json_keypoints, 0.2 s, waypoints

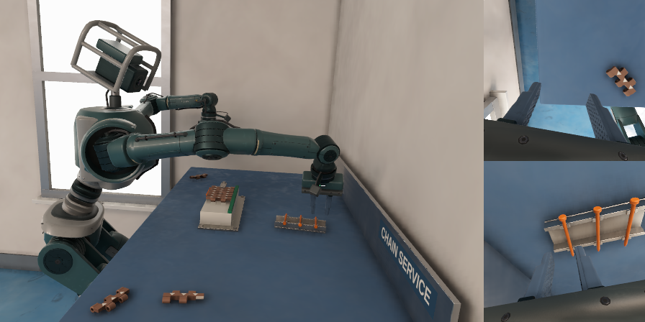R 634 -324 64, 15 33 -93, -93 38 -2, 30. L 378 372 113, 0 0 -100, -44 -90 0, 64. Base. Camera 186 -1324 446, 20 95 -23, 98 -19 5
{"right": {"points": [615.2, -363.9, 175.9, 656.8, -333.5, 64.8, 610.8, -314.8, 63.8]}, "left": {"points": [378.7, 371.9, 233.3, 359.8, 334.1, 113.5, 396.5, 409.2, 113.1]}, "base": [0.0, 0.0, 0.000]}

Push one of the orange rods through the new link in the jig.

{"right": {"points": [615.1, -363.5, 176.4, 656.8, -333.1, 65.3, 610.7, -314.6, 64.2]}, "left": {"points": [378.8, 372.0, 233.2, 359.9, 334.2, 113.4, 396.6, 409.3, 113.1]}, "base": [-0.1, 0.0, 0.000]}
